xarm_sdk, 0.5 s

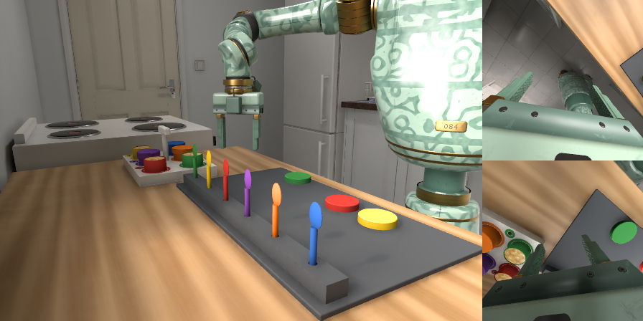R 348 -427 80, 0 0 -100, -26 97 0, 72. L 469 278 188, 0 0 -100, 0 -100 0, 110. Base. Camera 1025 1 234, -82 -52 -24, -53 85 -2
right.set_servo_cartesian([347.7, -427.4, 79.8, -179.8, 0.2, -165.1])
right.set_gripper_position(556)
left.set_servo_cartesian([469.4, 278.5, 187.6, -180.0, 0.0, 0.0])
left.set_gripper_position(850)
base.move(0.0, 0.0, 0.0)

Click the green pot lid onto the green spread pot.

right.set_servo_cartesian([343.2, -312.8, 58.8, -180.2, 0.0, -151.7])
left.set_servo_cartesian([469.3, 278.6, 187.6, -180.0, 0.0, 0.0])
base.move(-0.1, 0.0, 0.0)
